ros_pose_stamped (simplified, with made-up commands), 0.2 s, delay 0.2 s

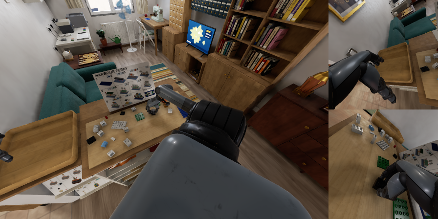R 446 -466 33, 0 0 -100, 78 63 0, 26, tips 17 26 123, 25 69 125, 6 69 125, -13 40 60. L 597 107 362, 0 0 -100, -100 0 0, 96, tips 17 13 122, 29 -106 123, 6 -107 125, -18 -107 121. Base. Head -58 51. Camera 91 -65 707, 34 -53 -78, -85 -53 0
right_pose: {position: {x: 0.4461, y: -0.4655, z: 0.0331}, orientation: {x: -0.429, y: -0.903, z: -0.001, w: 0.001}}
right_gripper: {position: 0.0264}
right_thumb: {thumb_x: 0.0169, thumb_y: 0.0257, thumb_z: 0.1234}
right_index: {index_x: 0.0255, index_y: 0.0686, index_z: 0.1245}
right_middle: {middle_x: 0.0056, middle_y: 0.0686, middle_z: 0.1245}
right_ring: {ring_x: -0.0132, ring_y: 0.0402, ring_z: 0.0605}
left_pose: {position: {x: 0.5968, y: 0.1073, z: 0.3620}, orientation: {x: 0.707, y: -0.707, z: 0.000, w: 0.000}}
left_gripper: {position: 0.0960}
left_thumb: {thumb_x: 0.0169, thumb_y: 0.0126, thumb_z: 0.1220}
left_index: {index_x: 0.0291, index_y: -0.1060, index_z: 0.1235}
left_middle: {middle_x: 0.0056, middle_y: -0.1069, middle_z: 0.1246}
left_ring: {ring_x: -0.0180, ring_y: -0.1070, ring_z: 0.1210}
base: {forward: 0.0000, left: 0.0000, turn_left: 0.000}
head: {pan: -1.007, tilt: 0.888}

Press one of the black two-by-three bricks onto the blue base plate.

right_pose: {position: {x: 0.4212, y: -0.4809, z: 0.0611}, orientation: {x: -0.416, y: -0.909, z: -0.001, w: 0.000}}
right_gripper: {position: 0.0117}
right_thumb: {thumb_x: 0.0187, thumb_y: 0.0431, thumb_z: 0.1188}
right_index: {index_x: 0.0245, index_y: 0.0597, index_z: 0.1225}
right_middle: {middle_x: 0.0056, middle_y: 0.0606, middle_z: 0.1218}
right_ring: {ring_x: -0.0132, ring_y: 0.0412, ring_z: 0.0570}
